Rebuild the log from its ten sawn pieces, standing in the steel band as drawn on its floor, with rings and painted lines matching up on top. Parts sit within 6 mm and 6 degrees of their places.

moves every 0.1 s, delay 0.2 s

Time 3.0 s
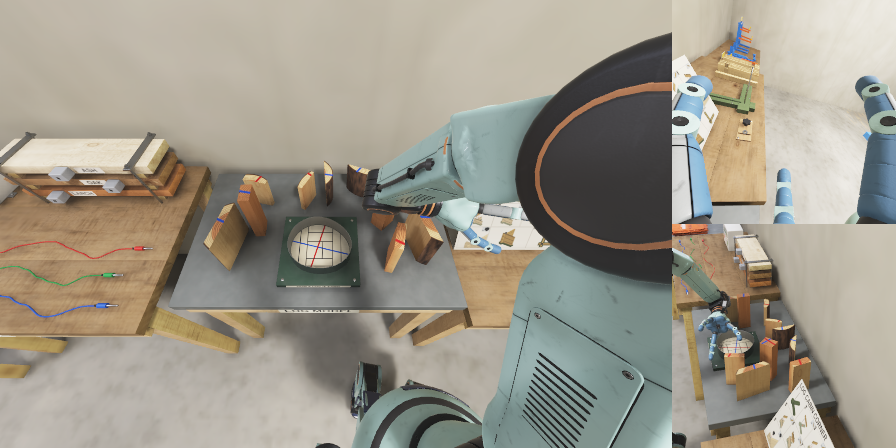C556 R584591315598507483482516403142t500418647i571541647m429541647e541520273

hold
B501502502
B503506508
B505512517
B507519525
B509524532
B511529537
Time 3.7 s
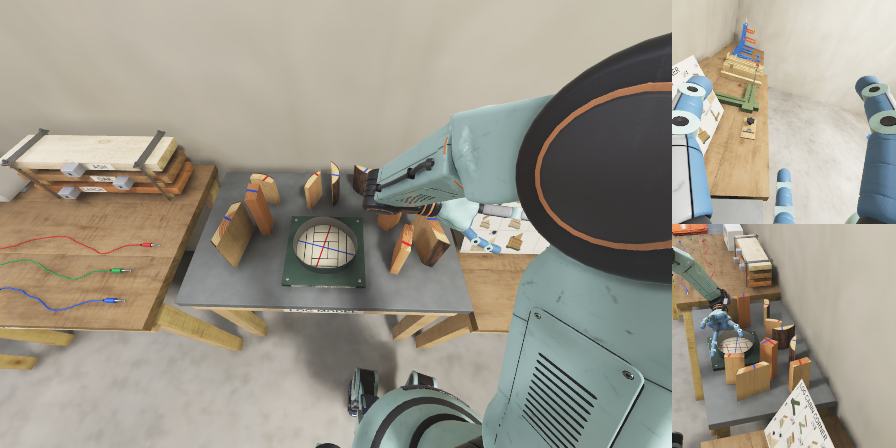C556 R583591315598507483482516403142t500418647i571541647m429541647e542520273

B512532541
B513534545
B513536548
B513535547
B513535546
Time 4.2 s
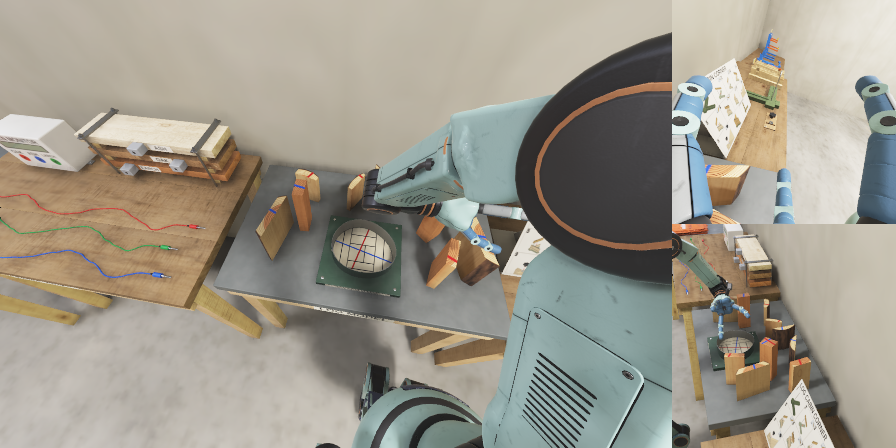C556 R584591315598507483482516403142t500418647i571541647m429541647e544520272

B512532543
B511529540
B510525533
B508520526
B505514519
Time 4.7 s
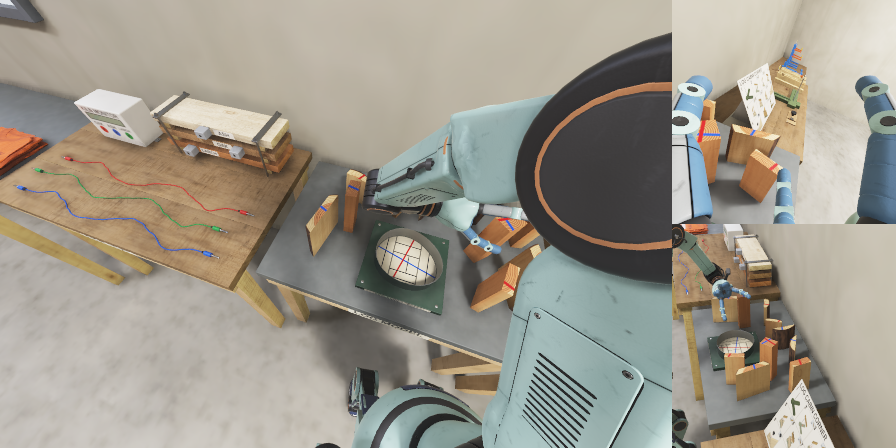C556 R584591315598507483482516403142t500418647i571541647m429541647e543520272

B503508512
hold
hold
B500500500
R500504499e500504500
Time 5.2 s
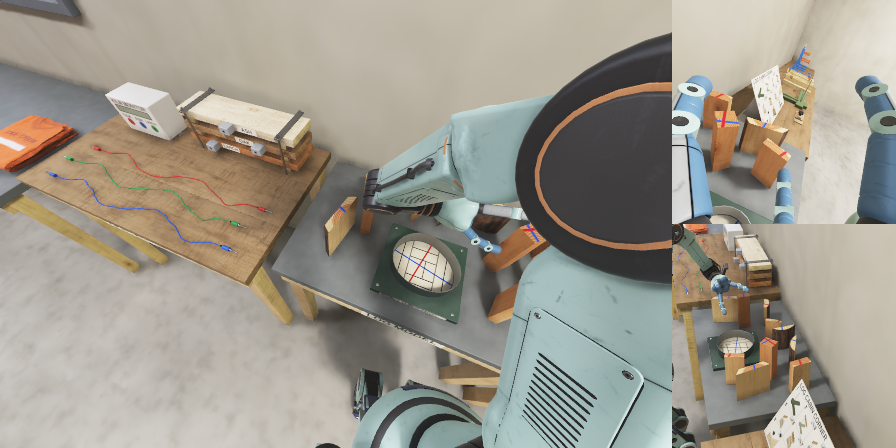C556 R584591315598507483482516403142t500418647i571541647m429541647e541520273

R499511499e501512499
R499519499e501521498
R500523499e501525498
R500524500500500500500e501525500
R500521501e501523499
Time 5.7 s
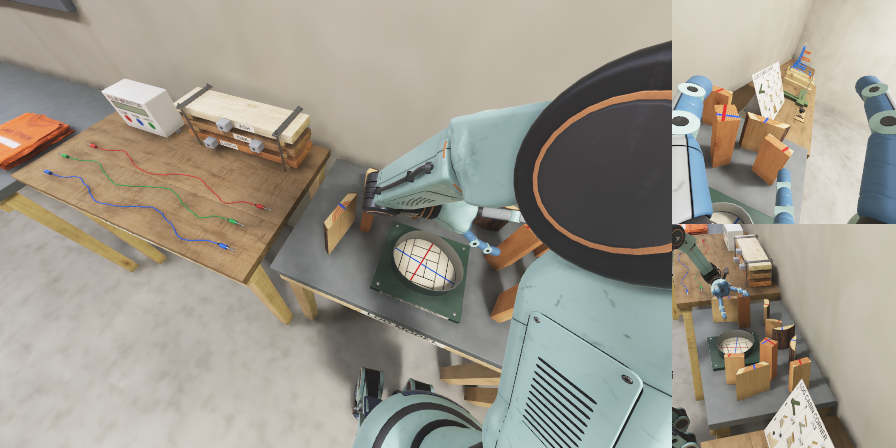C556 R583592314598507483482516403142t500418647i571541647m429541647e541519273

R500521501e501522498
R500519500e501521498
R500519500e501521499
R500519501e501521499
R500519501e501521499
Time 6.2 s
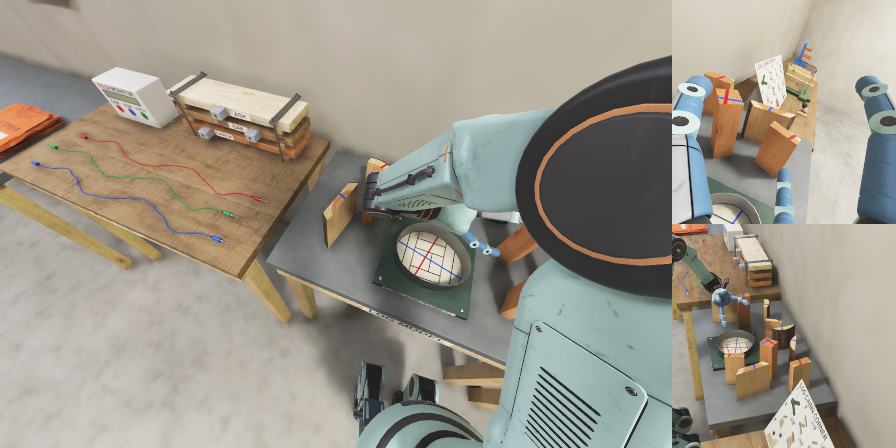C556 R583592314598507483482516403142t500418647i571541647m429541647e542520272

R500518500e501520498
R500513500e502516497
hold
hold
hold
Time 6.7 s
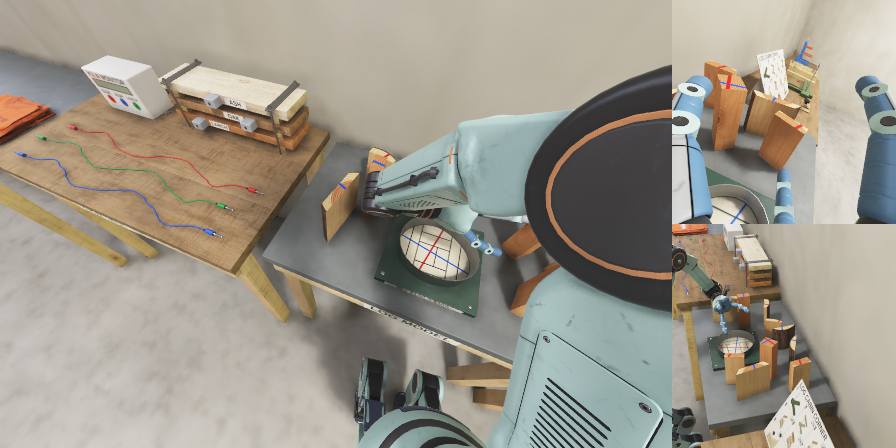C556 R583590313598507483482515403142t500418647i571541647m429541647e542520270

hold
hold
R502500502504500500500t500505500i495497500m505497500
R503500504508500500500t500512500i490494500m510494500
R504500505511500501500i490494500m510494500
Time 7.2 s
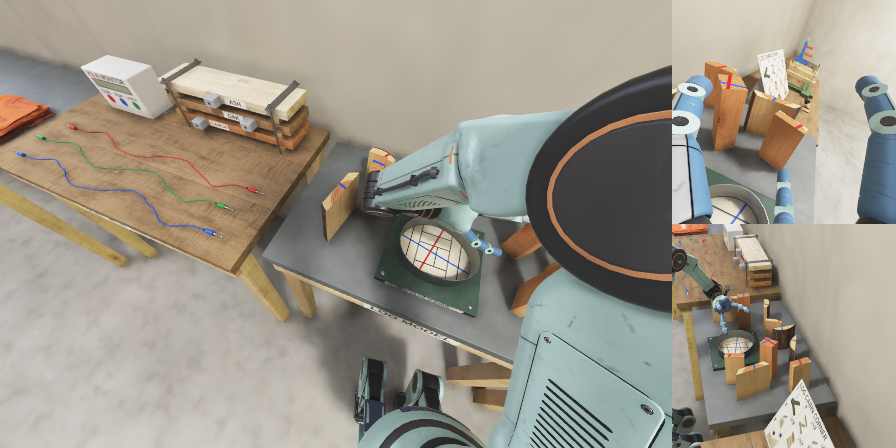C556 R583590314598507483482516403142t500418647i571541647m429541647e542521270

R506500506514501502500t500510499i491495499m509495499
R507500508517501502500t500506500i491495500m509495500
R508500509519501502500t500505500i490495500m510495500
R507500509519501503500t500505500i490494500m510494500
R507499509519501503500t500507500i491495500m509495500
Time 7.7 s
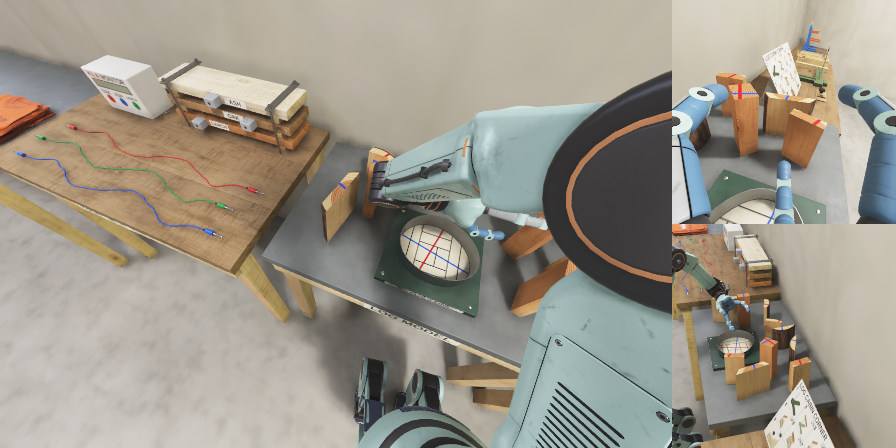C556 R586590317598514484480540411114t500433647i556532647m444532647e544520269

R507499508519502503500t500508500i496498500m504498500
R508500508518502504500t500508500i496498500m504498500
R508500509518502504500t500508500
R507499509518503504500t500502500i491494499m509494499
R507499508518503505500t500501500i499499500m501499500
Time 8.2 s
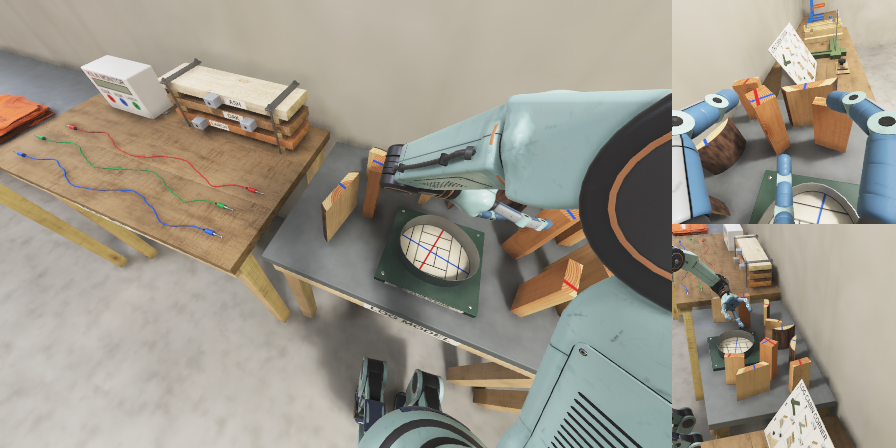C556 R590590322596525488474567431092t500444647i546527647m454527647e546518266

R507499508518503506500t500498500i500499500m500499500
R507499508517504506500t500502500i503502500m497502500
R507500508517505506500
R507500509518505507500
R507499508517505507500i501501500m499501500
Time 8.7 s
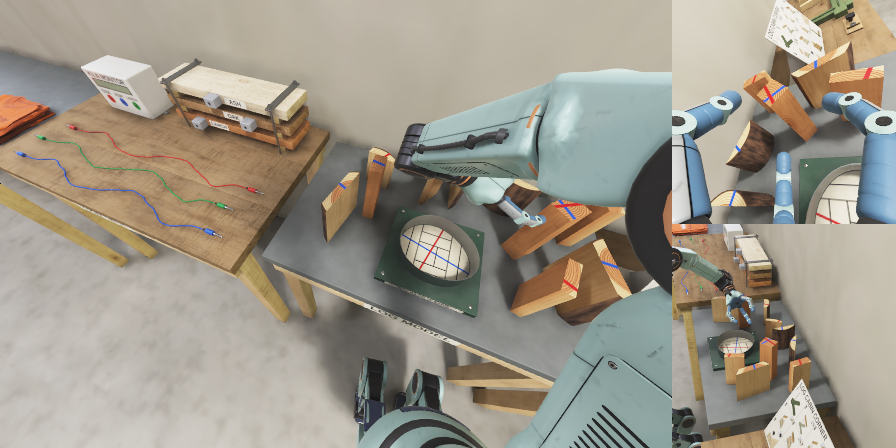C556 R594590327592538491462583459087t500446647i544525647m456525647e549516263

R507499507516505507500
R507499508516505508500
R508499508516506508500
R507499508516506508500
R507499508515506509500
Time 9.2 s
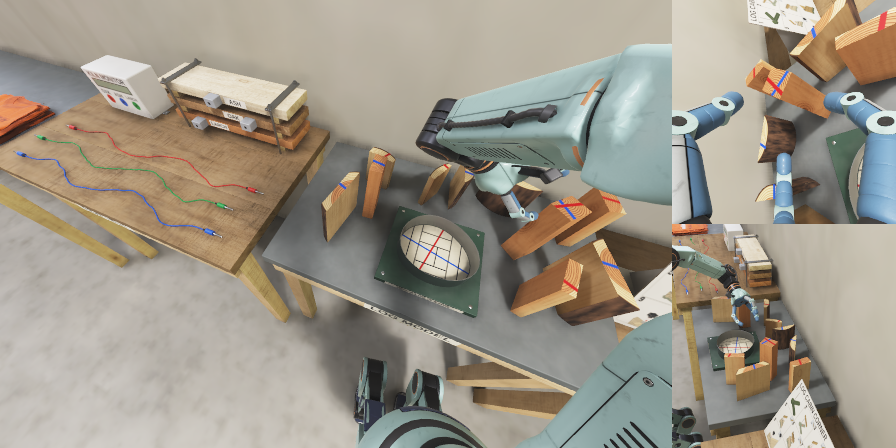C556 R598590331585552496448585490088t500448647i545526646m455526646e551514259

R507499508515507510500
R507499507515508510500
R507499507514508510500
R507499507513508511500
R508499507513508511500
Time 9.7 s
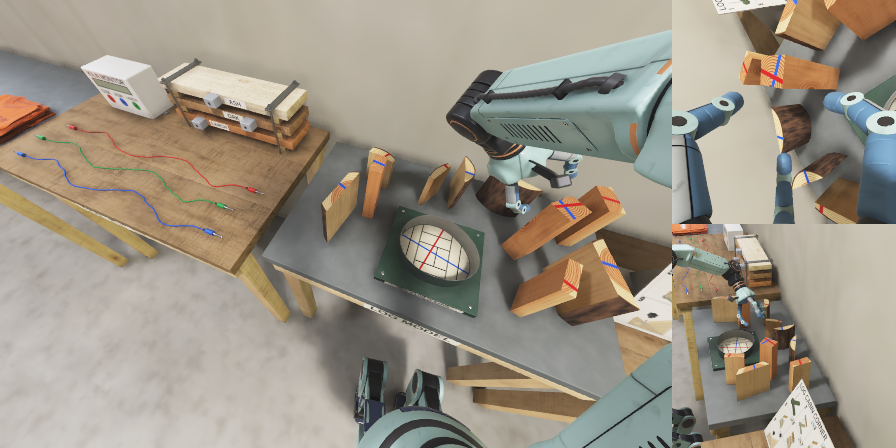C556 R601590336575566502435573522088t500448647i545526646m455526646e554513256

R508499508513509511500
R507500507512509511500
R506500507511509511500
R506499506510508510500
R505499505508506508500
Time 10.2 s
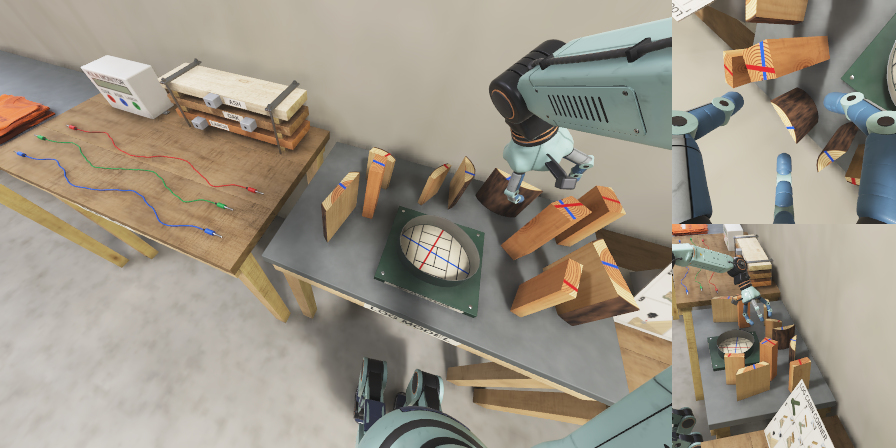C556 R605590340561579508428550548088t500448647i545526646m455526646e556512254

R503500504505504506500
R502500502
R501500501501501501500
hold
hold
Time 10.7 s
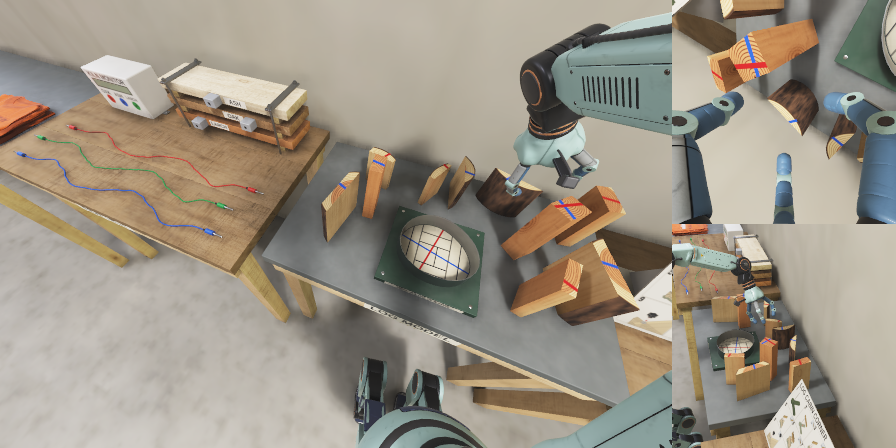C556 R606590342552585511428537559088t500448647i545526646m455526646e557512253

R501500501501502502500
R502500503503504504500
R505500504506506507500
R506500505507508510500
R507500506508510511500
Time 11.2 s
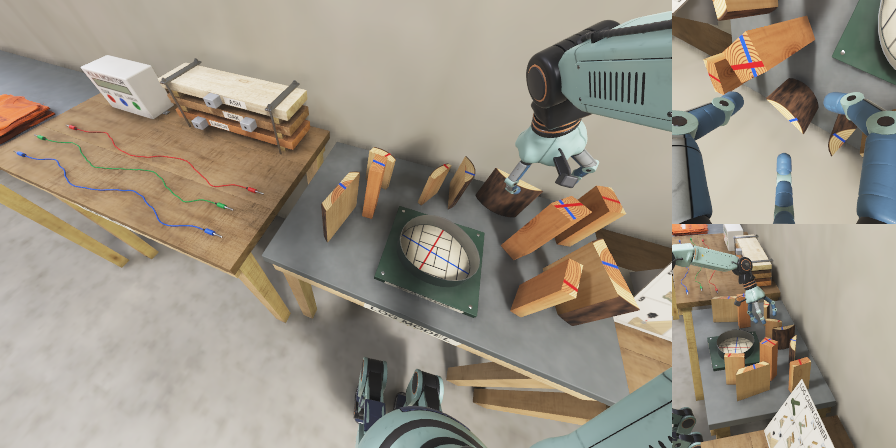C556 R607590343549586512429531563088t500448647i545526646m455526646e558512254

R507500507508511512500
R507499508508512512500
R507500508507512512500
R508501508507512513500
R508500507506512513500
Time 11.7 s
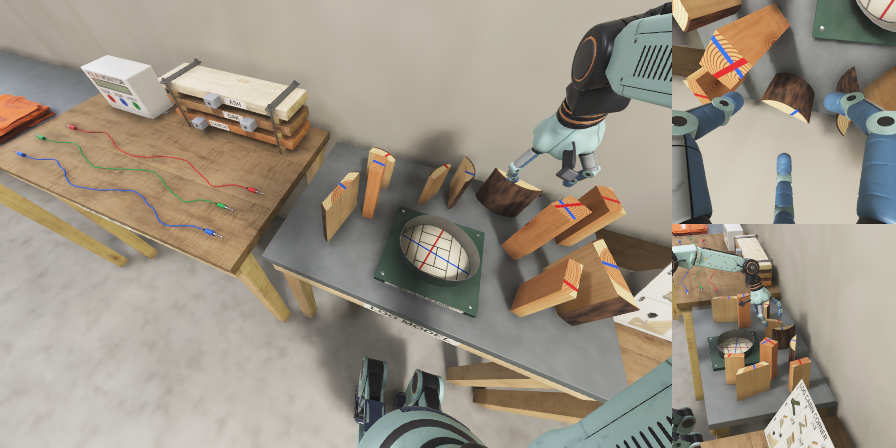C556 R610590347532593517440506580088t500448647i545526646m455526646e561513256

R508500507506513512500
R507500508505513512500
R507500508504514512500
R508500508504514512500
R508500508504514512500
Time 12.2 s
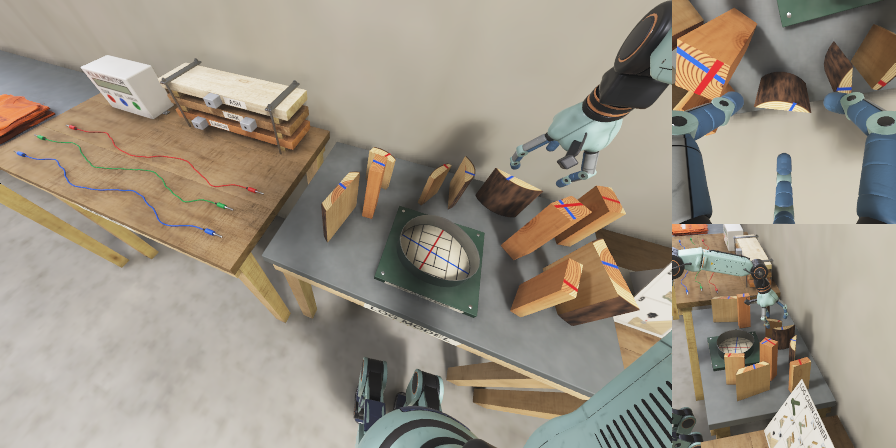C556 R614590351515597521462486591088t500448647i545526646m455526646e566516260

R508500508503514512500
R508501507502514512500
R507501508502514512500
R507500508501515512500
R508500508500515511500
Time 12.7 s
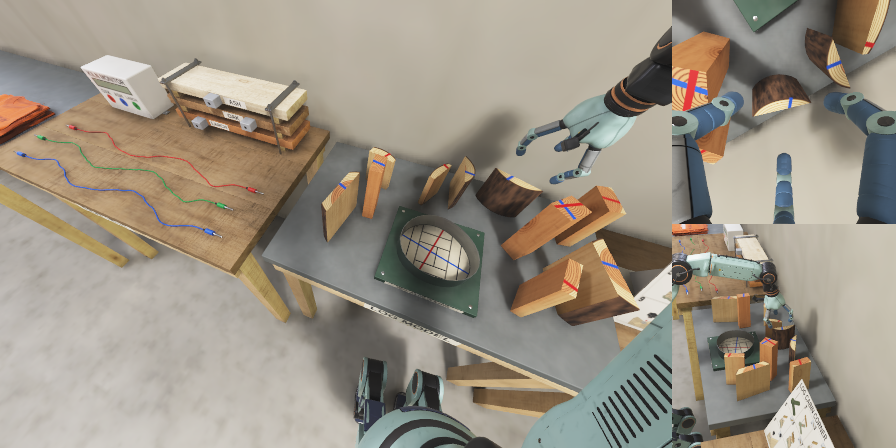C556 R617590356499597525492475597088t500448647i545526646m455526646e573521266

R508500509500515511500
R508501509500515511500
R508501508499515511500
R508500508499515511500
R507500509498515511500
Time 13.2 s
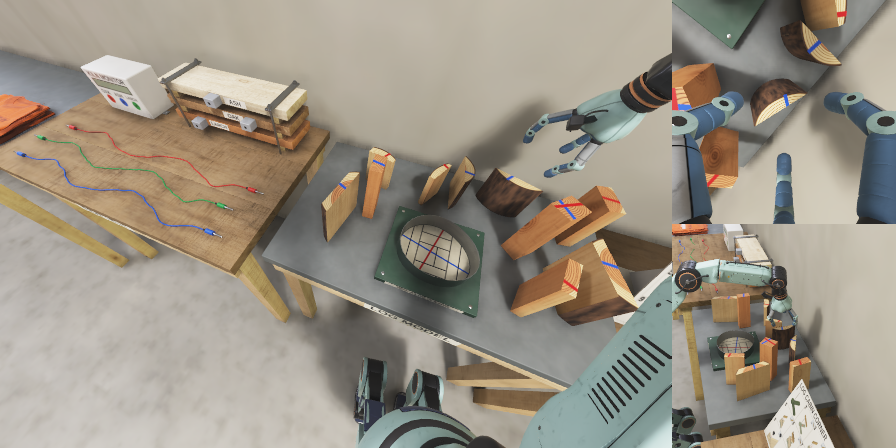C556 R621591360486595527525477594088t500448647i545526646m455526646e580528272

R508501509498515510500
R508501509498516510500
R508502509497516510500
R507512509496515510500
R507524508497513509500
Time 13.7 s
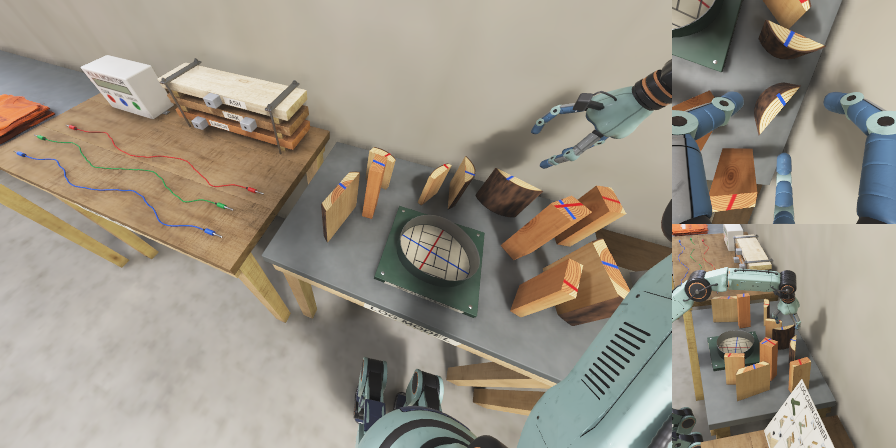C556 R625590365475593529554489583088t500448647i545526646m455526646e588537277

R505535506498509506500
R503540503499505503500
R500535501
R500525500500501500500
R500513500
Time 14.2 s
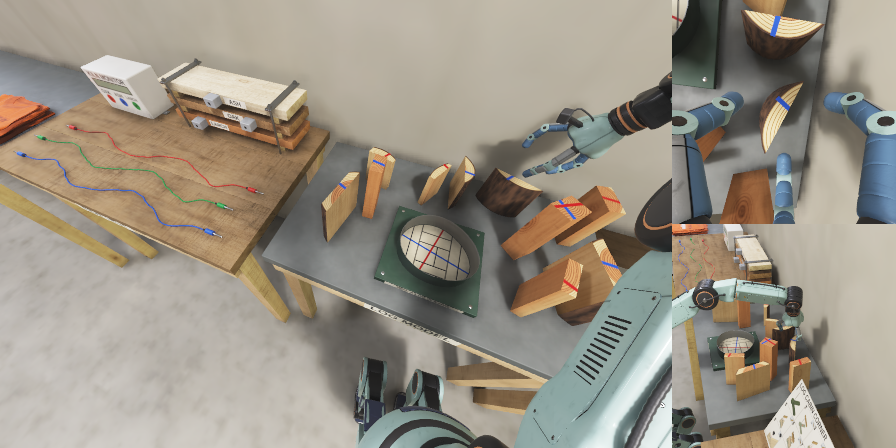C556 R627606369469591529569500573088t500448647i545526646m455526646e593545282

hold
hold
hold
R500504501
R500510502500501501500
R501517502
